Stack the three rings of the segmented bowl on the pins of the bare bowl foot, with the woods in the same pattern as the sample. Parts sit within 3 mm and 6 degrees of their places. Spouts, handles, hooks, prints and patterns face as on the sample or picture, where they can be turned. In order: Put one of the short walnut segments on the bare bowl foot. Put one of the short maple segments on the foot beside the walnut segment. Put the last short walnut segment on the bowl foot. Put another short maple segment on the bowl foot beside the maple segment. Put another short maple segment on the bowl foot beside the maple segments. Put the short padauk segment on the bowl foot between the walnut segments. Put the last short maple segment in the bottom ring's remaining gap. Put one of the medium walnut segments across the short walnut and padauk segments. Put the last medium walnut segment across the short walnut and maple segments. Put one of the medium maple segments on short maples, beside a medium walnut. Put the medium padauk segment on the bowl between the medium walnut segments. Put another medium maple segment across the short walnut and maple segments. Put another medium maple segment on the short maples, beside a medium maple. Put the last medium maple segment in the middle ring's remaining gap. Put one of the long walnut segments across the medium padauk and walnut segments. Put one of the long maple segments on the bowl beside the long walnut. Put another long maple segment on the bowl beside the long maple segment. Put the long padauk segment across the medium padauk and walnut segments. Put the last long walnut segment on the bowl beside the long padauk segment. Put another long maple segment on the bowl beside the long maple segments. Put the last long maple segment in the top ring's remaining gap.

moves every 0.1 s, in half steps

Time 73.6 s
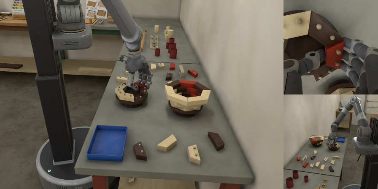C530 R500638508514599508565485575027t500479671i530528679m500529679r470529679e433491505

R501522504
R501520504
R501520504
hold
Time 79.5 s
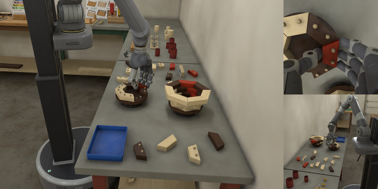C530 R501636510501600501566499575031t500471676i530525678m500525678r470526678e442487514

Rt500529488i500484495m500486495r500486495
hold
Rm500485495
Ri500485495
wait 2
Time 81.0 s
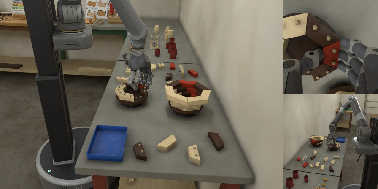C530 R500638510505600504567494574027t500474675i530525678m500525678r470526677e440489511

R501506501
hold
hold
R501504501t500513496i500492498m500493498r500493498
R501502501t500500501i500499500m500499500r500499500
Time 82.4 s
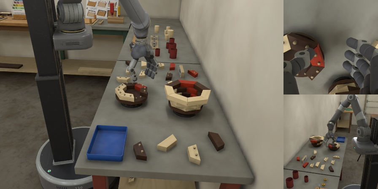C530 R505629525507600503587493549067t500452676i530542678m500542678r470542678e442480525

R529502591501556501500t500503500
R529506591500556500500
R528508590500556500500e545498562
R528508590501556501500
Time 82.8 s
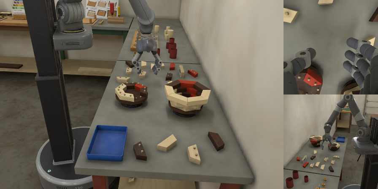C530 R511630545506600500599494508065t500454676i530542678m500543678r470542678e452479540

R529508591501556501500
R529508591500556500500
R528508593500556500500
R528508590501556501500
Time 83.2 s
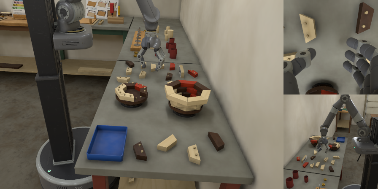C530 R518631565505600498593495465065t500454676i530542678m500543678r470542678e461480556

R529510588501556501500
R528512590500556500500
R526514591500556500500
R528516590501554499500e527526560
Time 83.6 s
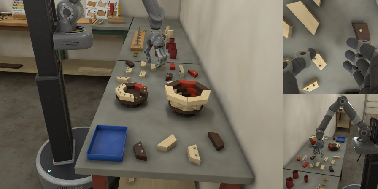C530 R524634585502600496569496428065t500454676i530542678m500543678r470542678e468484571

R528518587501554499500
R525518581503552500500
R522516575503546500500
R517512553501532499500
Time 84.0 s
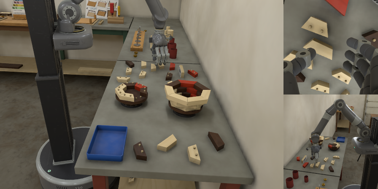C530 R530638604501600497536497407065t500454676i530542678m500543678r470542678e473491584

R511506529500518500500
R504502510
hold
hold
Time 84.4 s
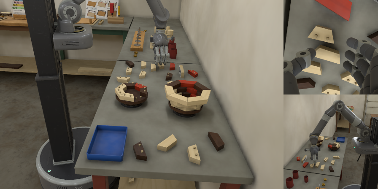C530 R531639608500600496528497404065t500454676i530542678m500543678r470542678e474493588

hold
R500510500
R499522499
R500534497
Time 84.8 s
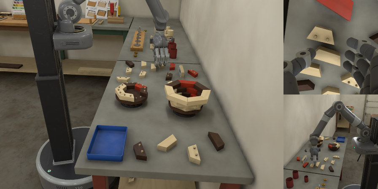C530 R531642608500600497529497404065t500454676i530542678m500543678r470542678e475494588

R500540500
R500536500
R499526499
R494514500
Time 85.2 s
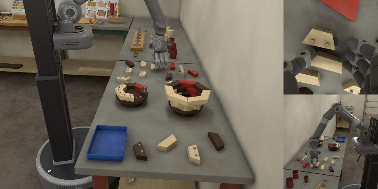C530 R531649608500600497529497404065t500454676i530542678m500543678r470542678e478498589

R487506501
R482502501
R479500501
R477500500
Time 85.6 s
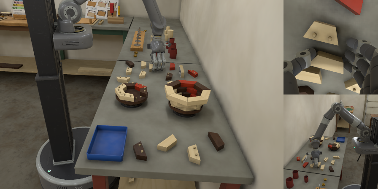C530 R527650608500600497529497404065t500454676i530542678m500543678r470543678e477498590

R480500500
R480500500
R482498501500502500500
R489494500
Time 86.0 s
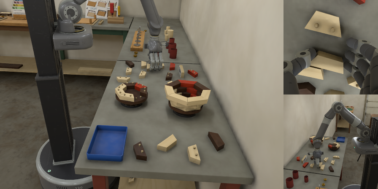C530 R522650608501600497528497404065t500454676i530542678m500543678r470543678e476496591

R499486501
R503466500
R503448500e475470482
R500462500e482478484
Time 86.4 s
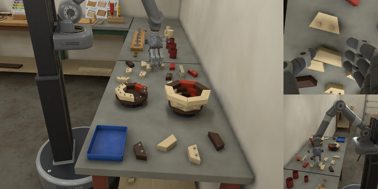C530 R523641608501600497528497404065t500454676i530542678m500543678r470543678e472491589

hold
hold
hold
R501498501500506500500t500504500i500496500m500496500r500496500
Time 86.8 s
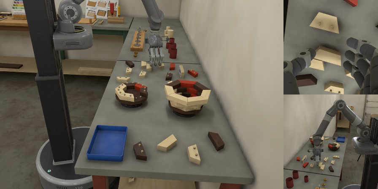C530 R523641608501600497527497404065t500454676i530542678m500543678r470543678e471490588

R504496502500516500500i500498500m500498500r500498500
R510496504500532500500t500512498i500493499m500494499r500494499
R514496506500546500500t500503500i500498500m500498500r500499500
R517494509501556499500t500511498i500493499m500493499r500493499
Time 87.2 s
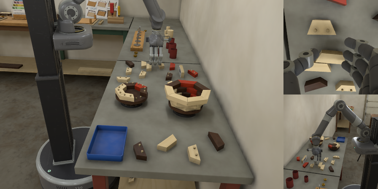C530 R525640609500600497499497400053t500462675i530538678m500538678r470539677e471491591

R517494509501562499500t500497501i500501500m500500501r500500501
R517494509500564500500t500497501
R518494507500564500500
R520496509501562499500m500501500
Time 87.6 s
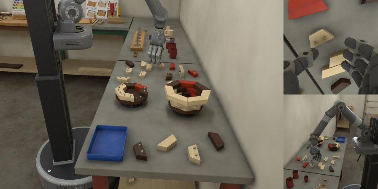C530 R529639611499600498451498413054t500460676i530538678m500538678r470538678e470492596

R518498510501562499500e502510517
R518498510500564500500
R518500507500564500500
R517500509501564499500
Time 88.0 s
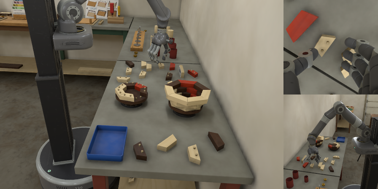C530 R533639613498600499415498447055t500460676i530538678m500538678r470538678e470495601

R517500509501562499500
R517500506500558500500e495516538
R514502506499550499500e490520548
R510502507499536499500e491516539
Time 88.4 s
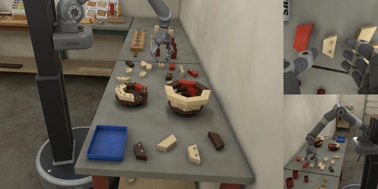C530 R537639615499600500401499487055t500460676i530538678m500538678r470538678e469498609

R506500503500520500500e494510525
R503500500500508500500
hold
hold
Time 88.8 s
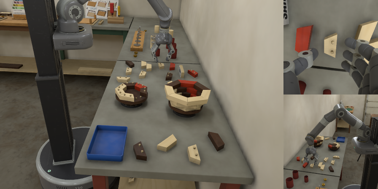C530 R537639615498600500400498493055t500460676i530538678m500538678r470538678e468500613

hold
R500514497t500505500i500495500m500495500r500495500e503510509
R500530500e505524520
R500540500t500505500m500495500r500495500e506532527
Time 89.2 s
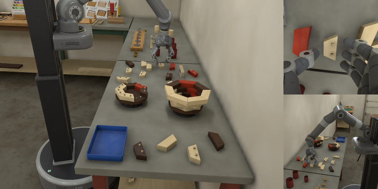C530 R537643615498600500400498493048t500463676i530534678m500534678r470534678e469503615

R500540500t500505500i500496500m500495500r500495500e508532526
R500532500t500505500i500496500m500495500r500495500e508524517
R500522500t500505500i500496500m500495500r500495500
R500512500t500505500i500496500m500495500r500495500
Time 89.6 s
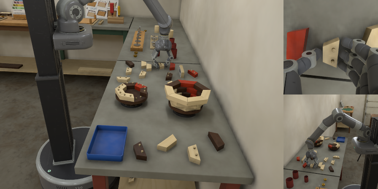C530 R537650615498600500400498493037t500468676i530530678m500529678r470529678e471508619

Rt500505500i500496500m500495500r500495500
Rt500505500i500496500m500495500r500495500
Rt500505500i500496500m500495500r500495500
Rt500500499i500496501m500499500r500499500
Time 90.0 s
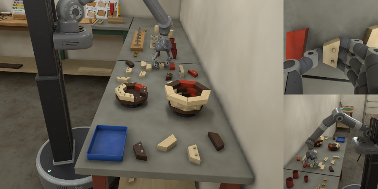C530 R537650615499600500400499493031t500471676i530526678m500525679r470525679e471509619

R500496500t500502499i500501500m500498499r500499499
R499488499t500512496i500496499m500494498r500494498
R497480494500498500500t500523492i500491496m500488496r500489496
R493466479500490500500t500529488i500486495m500485495r500485495
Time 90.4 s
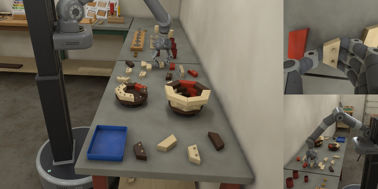C530 R537647614499600500400499491028t500473675i530526678m500525678r470524678e470507619

R488456459500480500500t500527489m500484495
R482458432500470500500r500485495
R476468412500460500500
R472476405501454501500
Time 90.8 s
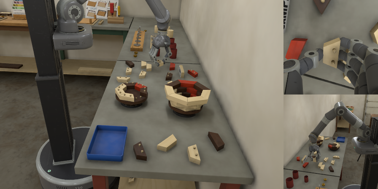C530 R532638598499600500406499465028t500474675i530525678m500525678r470524678e468496609

R470478402501454501500
R471480400500454500500
R471482400499454501500
R471484400499454501500
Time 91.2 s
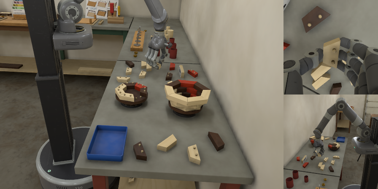C530 R526634576499600500425499434028t500474675i530525678m500525678r470524678e467488592

R471484400499454501500
R471484400500454500500
R471486400500452500500
R471488400499452501500e486484425
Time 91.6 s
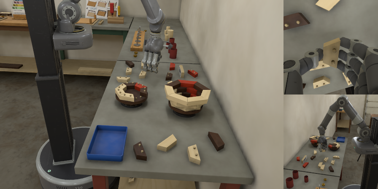C530 R519631553500600499454499411028t500474675i530525678m500525678r470524678e465483576

R471488400499454501500e485486426
R470488399500454500500e483488430
R470488399500454500500
R471490400499454501500
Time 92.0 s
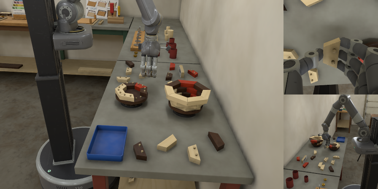C530 R513628531500600499488499401028t500474675i530525678m500525678r470524678e461480560

R471490400499452501500
R471494400500452500500
R471496398500454500500
R471498398500454500500
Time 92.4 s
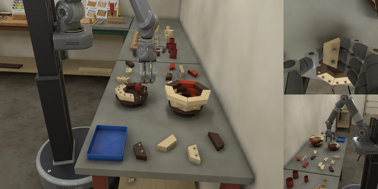C530 R506627508500600499525499403028t500474675i530525678m500525678r470524678e457480546

R471500400500452500500
R472502407500456500500
R475506419500462500500
R483508444499472501500
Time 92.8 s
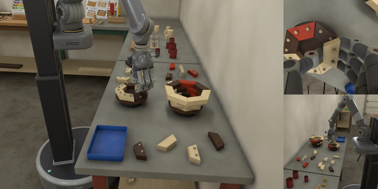C530 R501628488500600499554499416028t500474675i530525678m500525678r470524678e453483532

R491504467497484500500
R497502489499494499500
hold
hold
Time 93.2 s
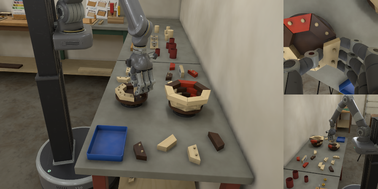C530 R500629486501600499558499419028t500474675i530525678m500525678r470524678e453484529

R501508499496498496500
R501518499493496493500
R499522501494496494500
R497520503
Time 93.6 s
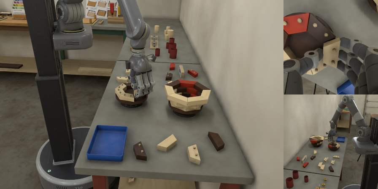C530 R500633486505600495560494420028t500474675i530525678m500525678r470524678e453484529

R497516503
R497512506
R497510506
R497510503
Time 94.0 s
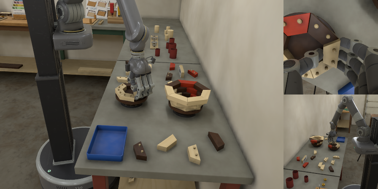C530 R500635487505600495560493420028t500474675i530525678m500525678r470524678e454485528

R499510501
R500512500
R500512500
R500518500
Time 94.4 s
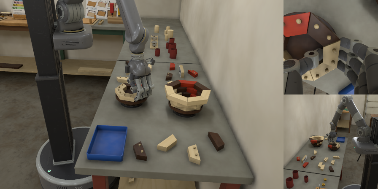C530 R499638487505600495560493420028t500474675i530525677m500525678r470524678e455486527

R501518499
R501516499
R501518499500500500500
hold
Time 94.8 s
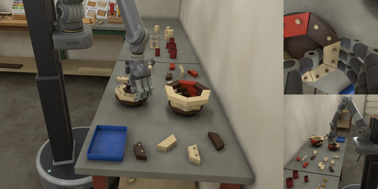C530 R499638487504600496560495420027t500474675i530526677m500525678r470524678e456487526

R501512499
R501506499
R500504500
hold
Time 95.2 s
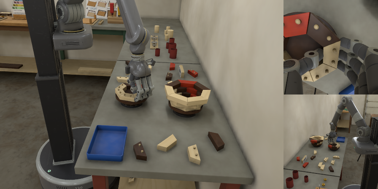C530 R499638487504600496560494420027t500474675i530526677m500525678r470524678e456487527

hold
R501504499t500513496i500493498m500492498r500492498
R501502499t500500501i500499500m500499500r500499500
Rt500499500i500502500m500501500r500501500
R500498500t500498500i500503500m500503500r500503500
R500492497t500497500i500504500m500504500r500504500
R500480492500498500500t500492500i500508500m500509500r500509500
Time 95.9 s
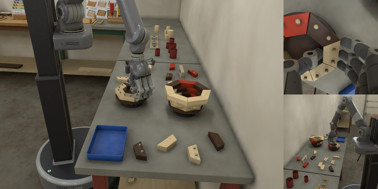C530 R499637486504600496560494420034t500471675i530529678m500528679r470527678e455486527

R501466475500490500500t500487500i500509500m500511500r500511500
R502458456500482500500t500486500
R503466439501474501500t500491500i500504500
R503480425501468501500t500498500i500502500
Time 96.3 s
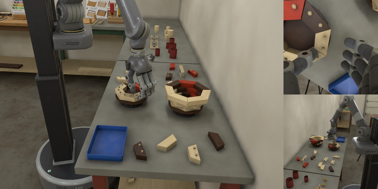C530 R500629477504600496570494429057t500458676i530537678m500538679r470538678e451485524

R502496418501464501500
R503504417500464500500t500502500
R503508417500466500500e487540440
R502510418500466500500
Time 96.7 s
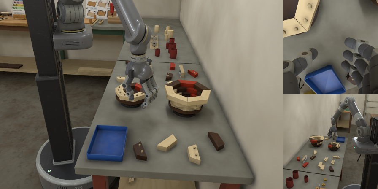C530 R501629459504600499587496451057t500458676i530538678m500539679r470538678e448492512

R502510418499466501500
R503508419499464501500
R503510419500464500500
R503512417500466500500
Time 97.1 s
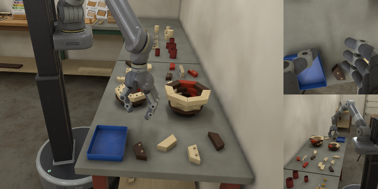C530 R501631441503600500597497476057t500459676i530538678m500539679r470538678e447503500

R503514417499466501500
R505514418499464501500
R503516419499466501500
R502518418497466500500
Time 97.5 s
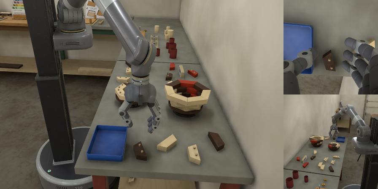C530 R502635422502600501600498503057t500459676i530538678m500539679r470538678e447519490

R503520425497468500500
R504518435499472501500
R504514455497480500500
R502508473497488500500
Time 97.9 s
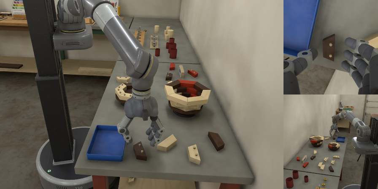C530 R502639408501600501597499524057t500459676i530538678m500539679r470538678e449537485

R500500489
hold
hold
hold
